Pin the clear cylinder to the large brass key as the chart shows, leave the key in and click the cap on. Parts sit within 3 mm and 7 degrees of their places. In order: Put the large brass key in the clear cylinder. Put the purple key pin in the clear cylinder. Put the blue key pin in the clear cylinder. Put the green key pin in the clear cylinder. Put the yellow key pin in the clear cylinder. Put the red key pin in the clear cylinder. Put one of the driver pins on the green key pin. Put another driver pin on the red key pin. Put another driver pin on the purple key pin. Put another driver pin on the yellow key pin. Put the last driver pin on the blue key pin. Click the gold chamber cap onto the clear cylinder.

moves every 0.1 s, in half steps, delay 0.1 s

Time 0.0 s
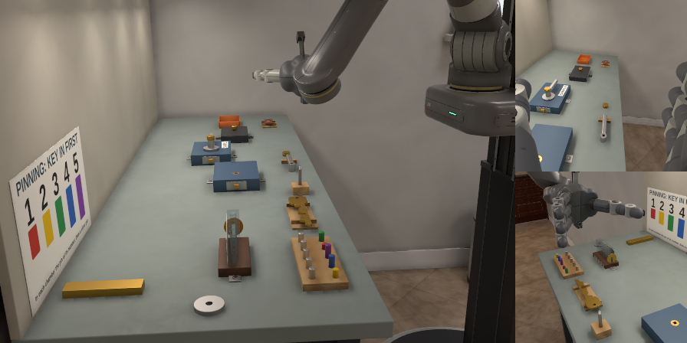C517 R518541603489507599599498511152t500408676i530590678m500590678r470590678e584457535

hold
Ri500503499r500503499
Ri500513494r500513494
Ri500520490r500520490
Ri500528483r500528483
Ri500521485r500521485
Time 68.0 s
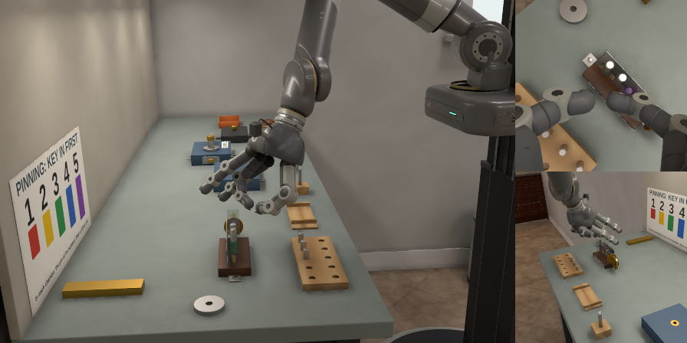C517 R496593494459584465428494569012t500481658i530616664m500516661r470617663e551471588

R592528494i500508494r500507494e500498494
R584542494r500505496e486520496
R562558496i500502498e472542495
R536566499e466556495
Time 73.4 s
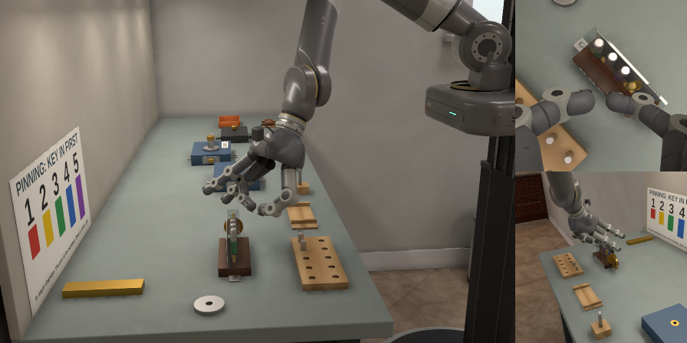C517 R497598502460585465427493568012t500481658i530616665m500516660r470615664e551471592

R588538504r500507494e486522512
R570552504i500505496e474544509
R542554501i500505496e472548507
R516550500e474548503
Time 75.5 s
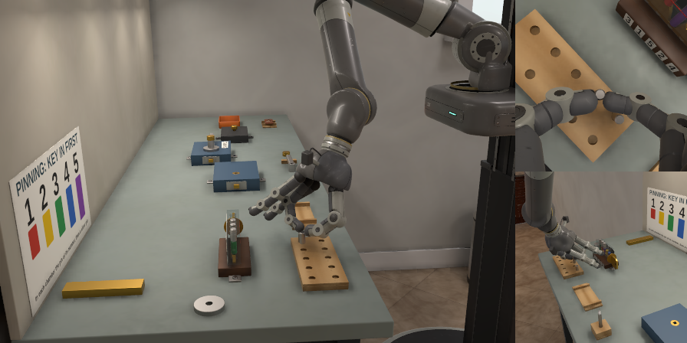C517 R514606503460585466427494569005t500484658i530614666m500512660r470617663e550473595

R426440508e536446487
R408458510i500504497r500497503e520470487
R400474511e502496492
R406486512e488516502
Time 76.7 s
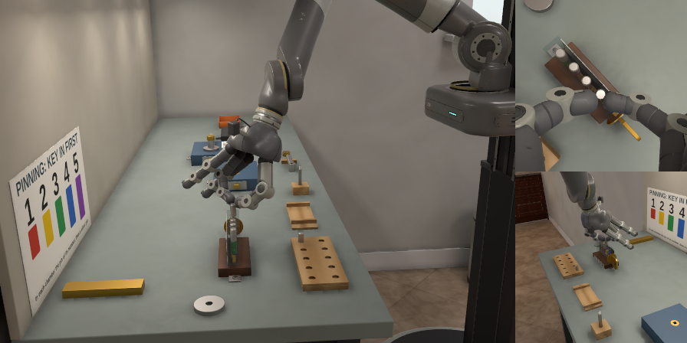C517 R480595507460585466427494568005t500484658i530616664m500512660r470611668e550473594

R500506500
R500512502
R500518502
R500520500
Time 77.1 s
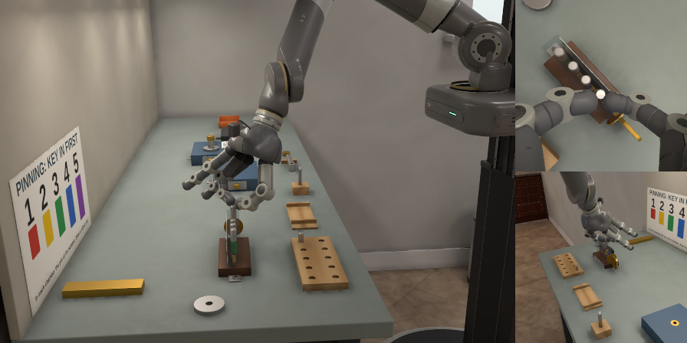C517 R480597507460585466427494568005t500484658i530616664m500512660r470611668e549474593

R500516500
R500512500
hold
hold
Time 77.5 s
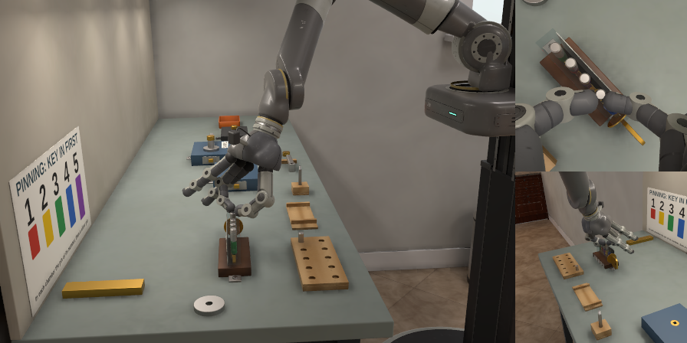C517 R480601507460585466427494568005t500484658i530616664m500512660r470611668e548476593

hold
Rt500501499m500498499
R504496500t500501500m500499500
R516486502t500498500m500502500
R534478505t500497500m500503500
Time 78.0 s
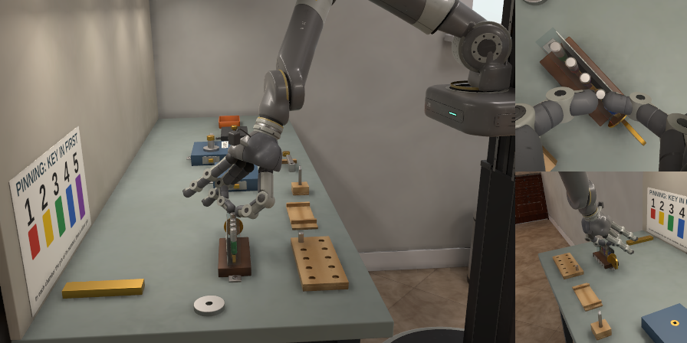C517 R481600507460585466427494568005t500485658i530616664m500512661r470611668e549474593

R566486510500502500500i500502498m500505500r500504497e526460503
R592500514500504498500i500505496m500503500r500509493e524468511
R602512517502506498500r500510492e513484522
R600522516502506498500t500499500i500508493r500509493e501504530
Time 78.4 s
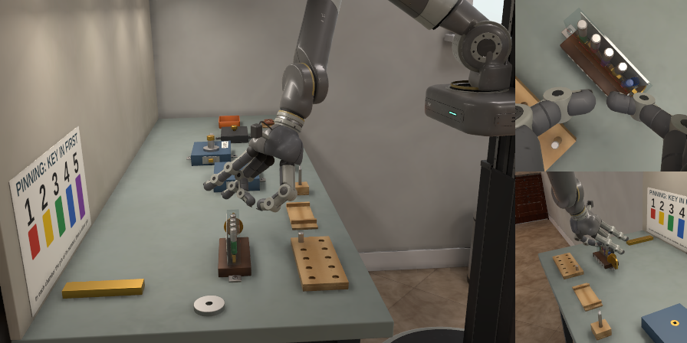C517 R497598509460585467429494570011t500482658i530617663m500516660r470616664e554468595

R588538512500504498500r500506495
R570550510500504500500
R540554507i500504496r500501499
R516552502r500503497
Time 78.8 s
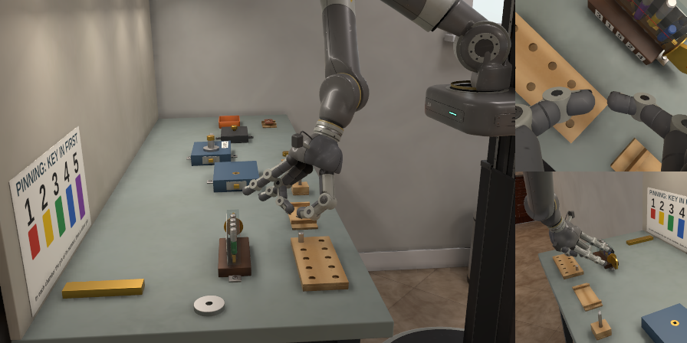C517 R515607512459586469431493572012t500481658i530621660m500517660r470622660e549476600

R504540500i500504496r500504496
R502528500i500505496
R500514502r500504496
Ri500503497r500503497
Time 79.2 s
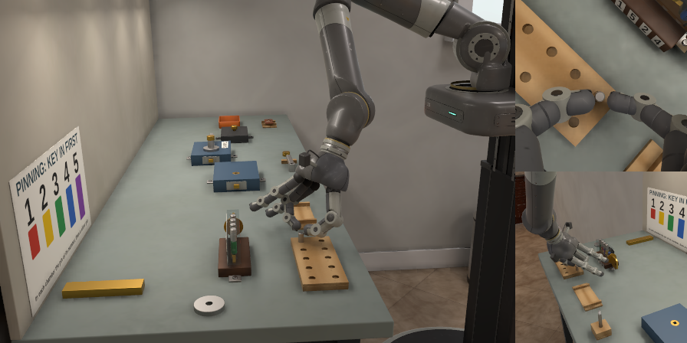C517 R516615512459586469431493572012t500481658i530623658m500517660r470622660e546482600

hold
hold
Rt500505500m500495500
hold
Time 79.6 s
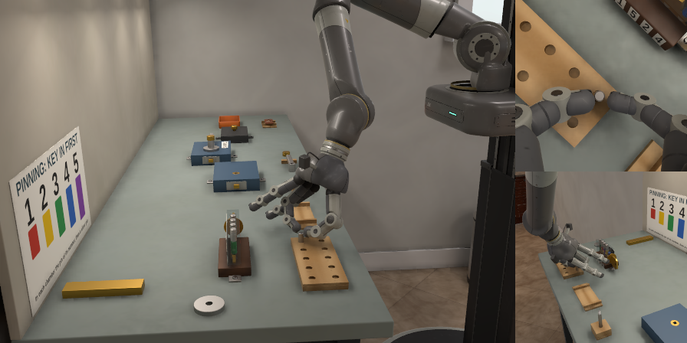C517 R515615512459586469431493572010t500482658i530625657m500516660r470621660e546482600

Rt500505500m500495500
Rt500504500m500494500
Rt500500499i500498502m500497498r500503497
Ri500493506m500497497r500499500
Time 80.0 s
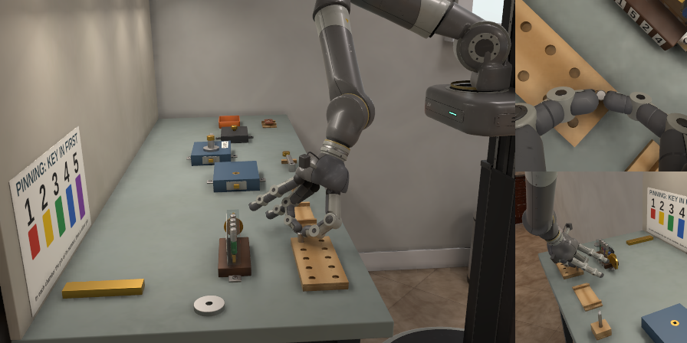C517 R516614512459586469431493572004t500485659i530625657m500512661r470621661e546482600

R500490500t500501498i500493506r500498501e504494506
R500468500t500503498i500493506m500497498r500499501
R492444500i500494505m500497499r500501499
R476424499
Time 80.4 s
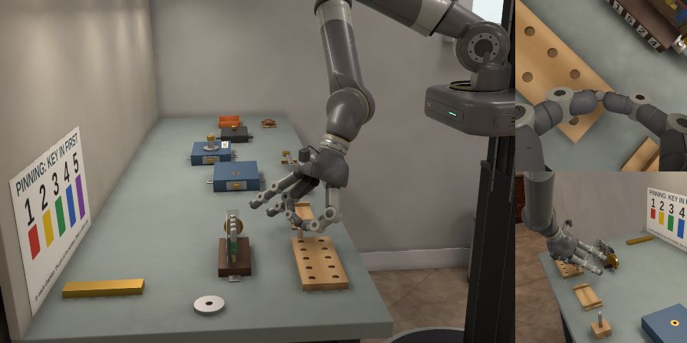C517 R515608512459586469431493572004t500484658i530617664m500512660r470616664e549475600

R452424499i500498501r500501499e548424483
R428440500500500498500r500498502e537446479
R408458502e521470473
R398472499i500497502
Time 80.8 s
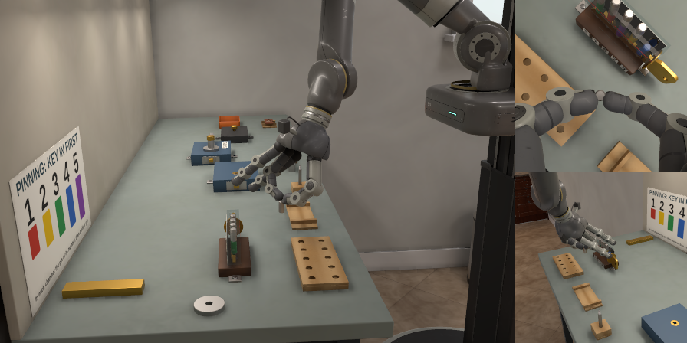C517 R500594513459586469431494573004t500484658i530614665m500512660r470616665e557463595

R406486500r500501499
R420496502
R442506505
R466514503r500498501
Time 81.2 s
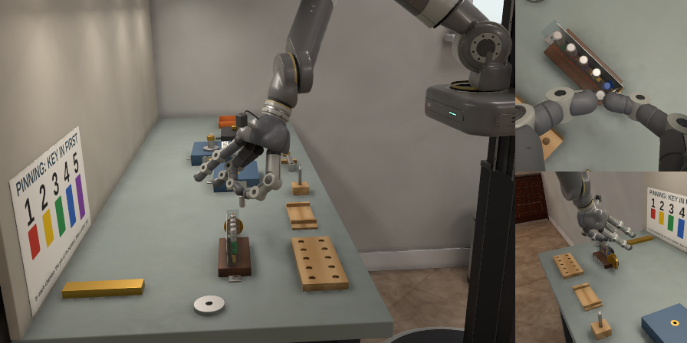C517 R482593513460586469431494572004t500484658i530611667m500512660r470616664e553468594

R486514500
Rr500496502
Rr500497502
hold
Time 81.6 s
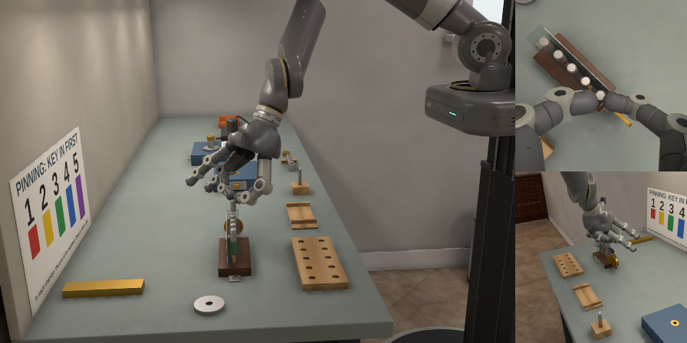C517 R480595513460586469431494572004t500484658i530611667m500512660r470612667e552470594

hold
R500506500
R498512500
R498518500
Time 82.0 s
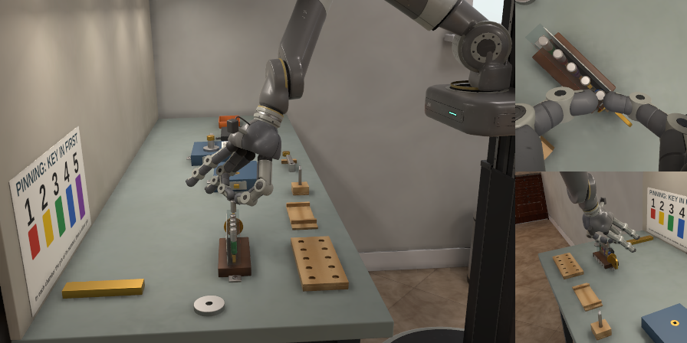C517 R480596513459586469431494572004t500484658i530611667m500512660r470611668e552471594

R500522500
R500518500
R500510500
R500506500
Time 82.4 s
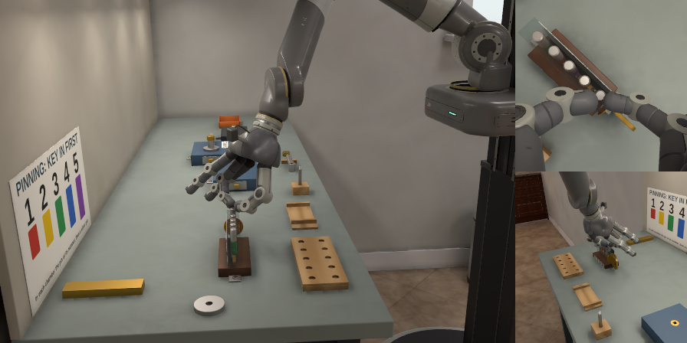C517 R480600513459586469431494572004t500484658i530611667m500512660r470611668e550472592

hold
hold
hold
R500498502t500501499m500498499
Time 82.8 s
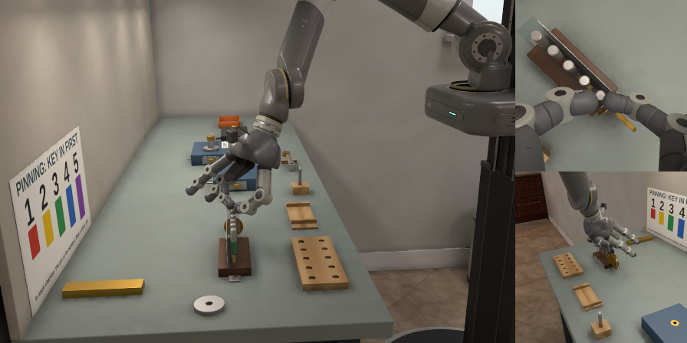C517 R480601513459586469431494572004t500484658i530611667m500512660r470611668e550473592

R500492500t500500499m500499500
R500476500t500498500m500502500
R496460498500502500500t500497500m500503500
R488456494500514500500t500494500i500502498m500507500r500502498
